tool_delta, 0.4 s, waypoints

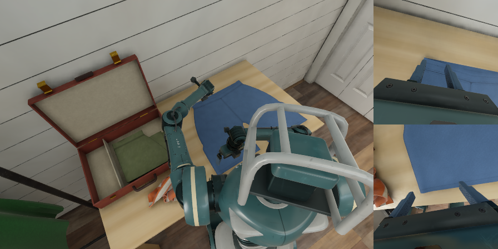R 123 931 387, -13 99 -7, 87 15 47, 110. L -16 914 785, -25 86 44, 87 0 49, 46. Base. Camera 1006, -8 84 54, 100 9 0

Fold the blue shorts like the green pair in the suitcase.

R500496500500501499500 L500500500 B500500500
